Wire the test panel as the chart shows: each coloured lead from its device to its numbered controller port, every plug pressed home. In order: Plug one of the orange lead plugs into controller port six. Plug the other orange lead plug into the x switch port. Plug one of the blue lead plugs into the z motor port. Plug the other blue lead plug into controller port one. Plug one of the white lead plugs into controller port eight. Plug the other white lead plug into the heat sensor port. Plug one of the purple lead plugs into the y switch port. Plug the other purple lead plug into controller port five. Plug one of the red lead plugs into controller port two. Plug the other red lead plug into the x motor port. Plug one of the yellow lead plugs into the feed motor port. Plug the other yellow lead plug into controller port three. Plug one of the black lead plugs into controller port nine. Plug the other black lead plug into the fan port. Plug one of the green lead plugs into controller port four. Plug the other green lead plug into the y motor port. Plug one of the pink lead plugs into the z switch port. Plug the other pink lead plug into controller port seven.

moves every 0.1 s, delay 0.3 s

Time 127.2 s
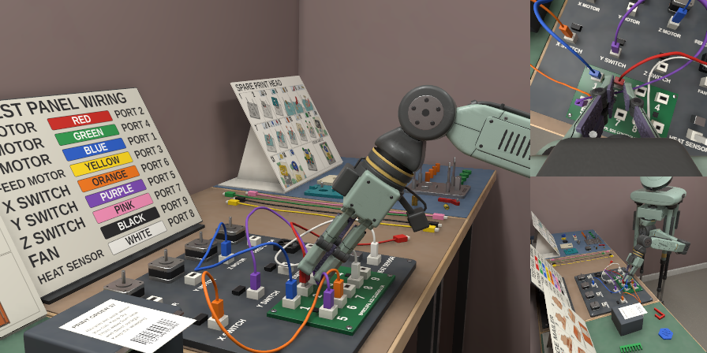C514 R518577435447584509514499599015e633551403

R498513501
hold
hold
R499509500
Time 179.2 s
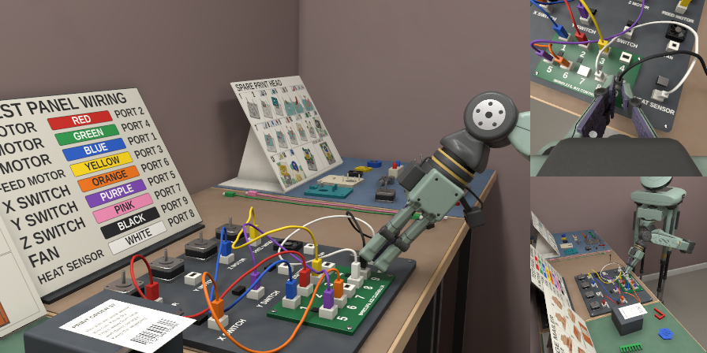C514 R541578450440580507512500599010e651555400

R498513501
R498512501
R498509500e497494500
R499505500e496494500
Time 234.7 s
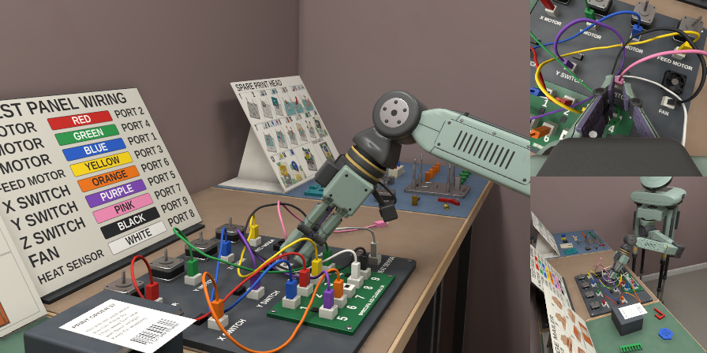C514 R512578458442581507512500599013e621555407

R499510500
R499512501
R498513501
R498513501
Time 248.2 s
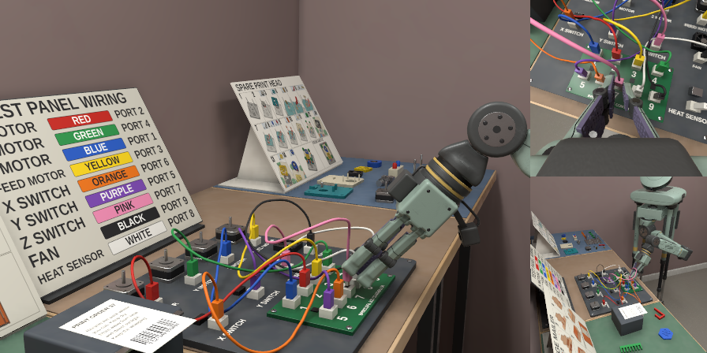C514 R532577434437577511517500599013e649569402

R498511501
R498513501
R498514501
R498512501
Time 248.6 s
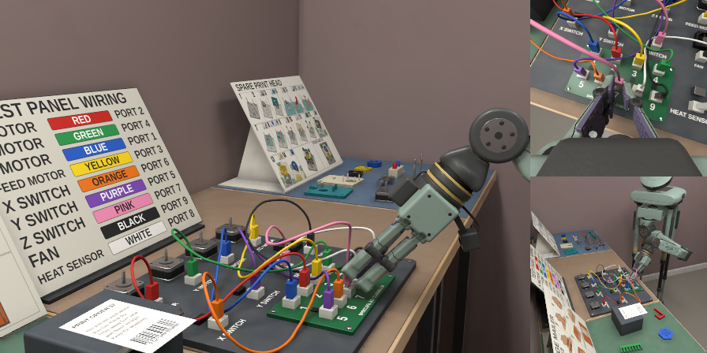C514 R533578434436576510516500599013e649571402

hold
hold
R498509501
R499505501e498493498
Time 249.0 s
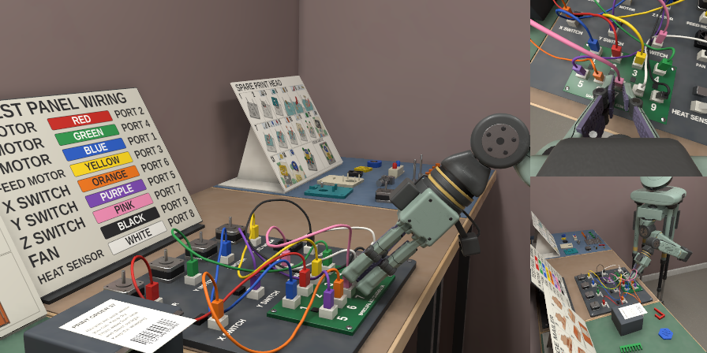C514 R533579434435575510516500599013e650572403

R499503500
R500501500
hold
hold
hold
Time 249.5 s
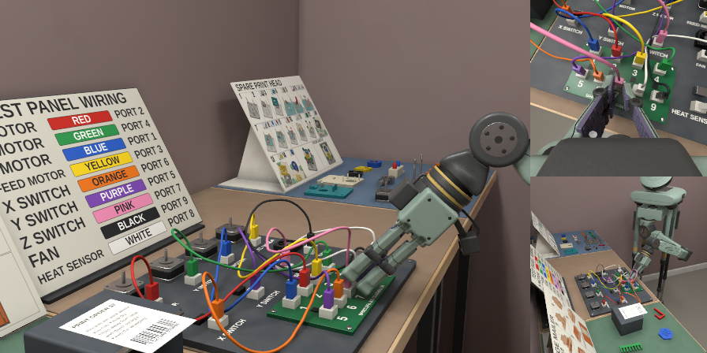C514 R532579433436576511516500599013e650570402

hold
R500501500500500499510
R500501500500500499508
hold
hold
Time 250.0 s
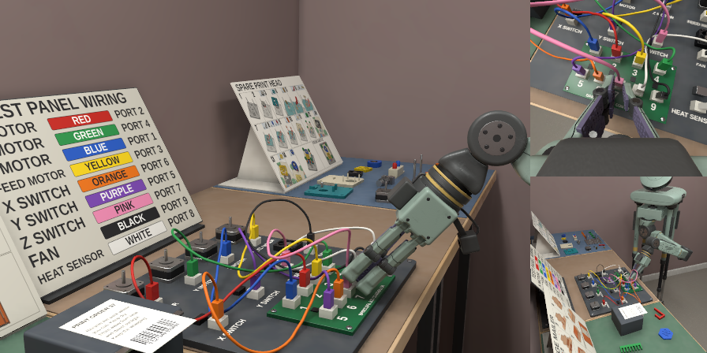C514 R532579433437577511516500599013e650570402

R501497500500500497500
R504493499499500493500
R508487499497500487500
R512481498497500480500
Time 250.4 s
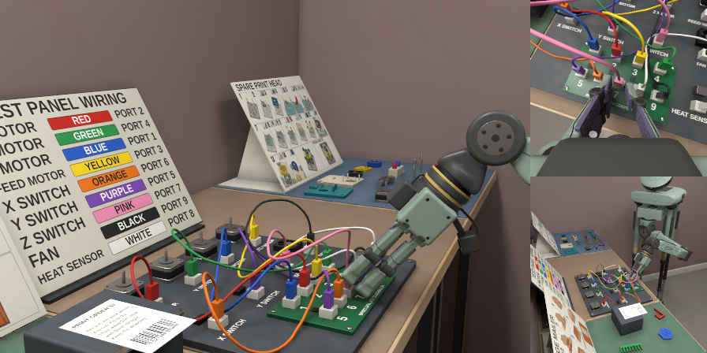C514 R533579433438578511516500599021e649570402

R515474498496500475500
R517467497495500472500e466435508
R516455498496500475500e476423513
R511446499498500486500e491427516
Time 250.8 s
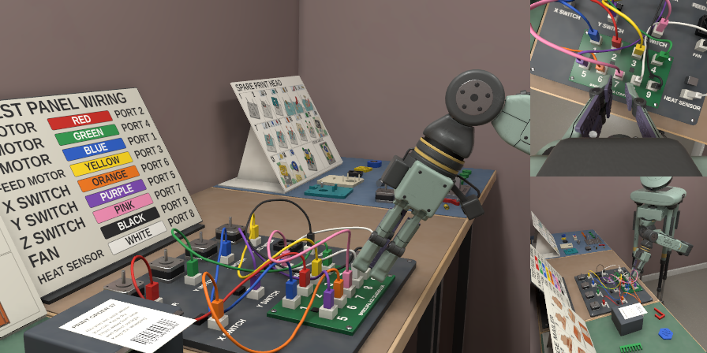C514 R537573433458590507516500599021e642557401

R506445499499500495540e496447515
R502451500499500498540e495468512
R500463500499500499540e493479510
R499476500500500499540e495486507
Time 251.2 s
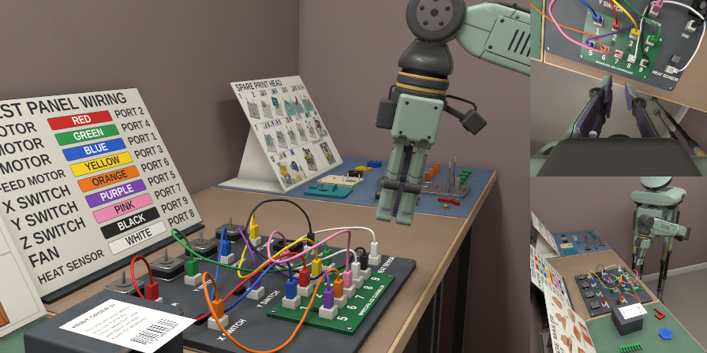C514 R543552432485599503516500599021e633527406

R499484500500500500537
R500490500
R500496499
hold
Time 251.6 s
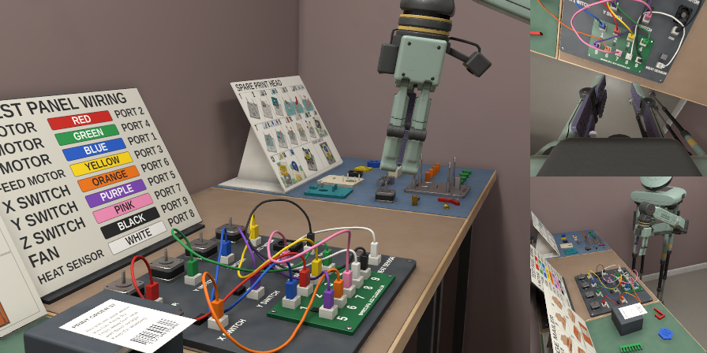C514 R543537432487599502516500599045e630516410

R500500500
hold
R500500500
hold
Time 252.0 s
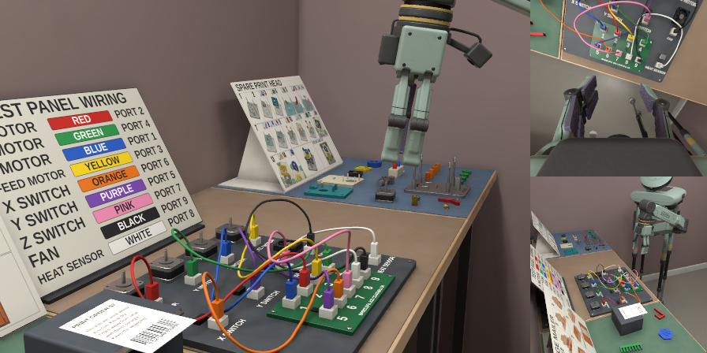C514 R543535432487599502516500599070e630515411

hold
hold
hold
hold
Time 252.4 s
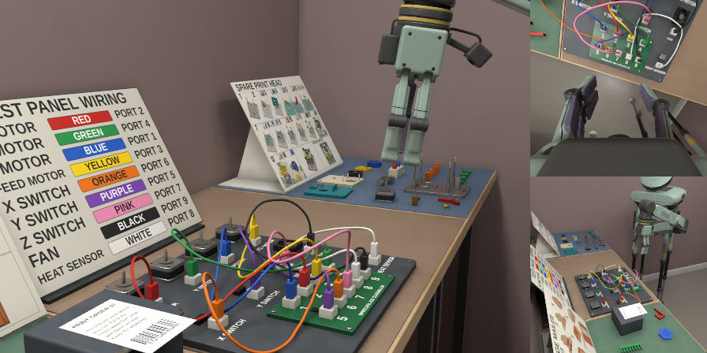C514 R543535432486599502516500599070e630515411

hold
hold
hold
hold
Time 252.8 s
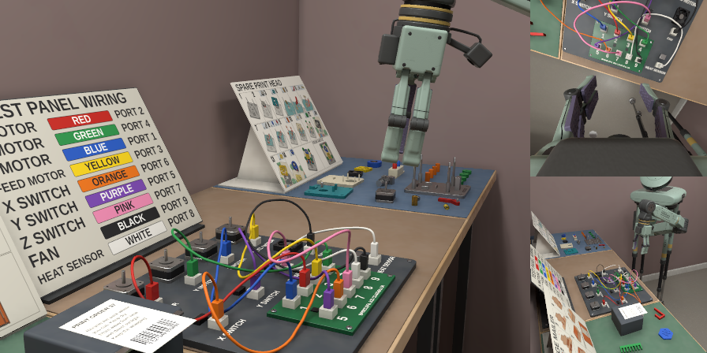C514 R543535432486599502516500599070e630515411

done
